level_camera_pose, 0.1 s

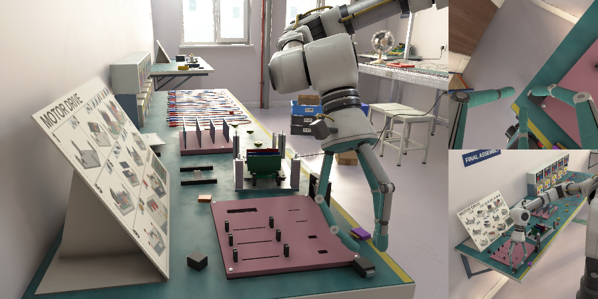R 215 302 457, 13 87 -48, -23 50 84, 32, tips 0 -23 200, 19 11 200, -20 12 199. Base. Camera 361, 0 32 95, 100 1 0
R554576364513587452477550584032t500500500i500500500m500500500 B500500500

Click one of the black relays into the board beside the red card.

R554577364513586452476550583032
